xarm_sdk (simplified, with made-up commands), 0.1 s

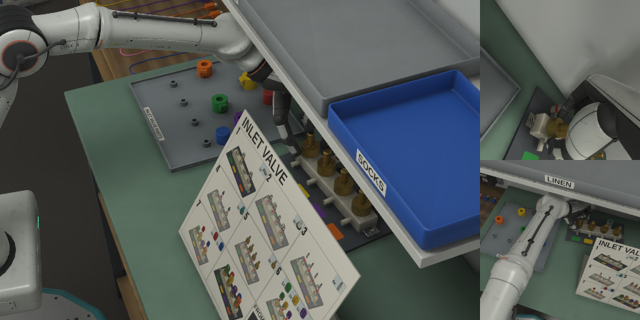R 787 25 61, 5 -43 -90, 100 9 2, 24, tips 21 34 176, 21 99 178, 9 60 101, -14 59 91, -30 55 81. Base. Camera 407 -1131 1130, 14 72 -68, 98 -22 -3
arm.set_servo_cartesian([787.2, 24.6, 61.4, 179.0, 25.9, 94.6])
arm.set_gripper_position(150)
arm.move_thumb(20.9, 34.2, 176.4)
arm.move_index(21.3, 98.8, 178.3)
arm.move_middle(9.3, 60.2, 101.3)
arm.move_ring(-13.9, 58.5, 90.9)
arm.move_little(-30.1, 54.9, 81.3)
base.move(0.0, 0.0, 0.0)

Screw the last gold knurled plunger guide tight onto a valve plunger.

arm.set_servo_cartesian([787.0, 24.7, 61.4, 178.6, 25.0, 107.2])
arm.set_gripper_position(148)
arm.move_thumb(20.9, 33.9, 176.5)
arm.move_index(21.9, 98.7, 178.3)
arm.move_middle(9.2, 61.2, 104.5)
arm.move_ring(-13.9, 58.0, 92.9)
arm.move_little(-29.8, 55.1, 83.7)
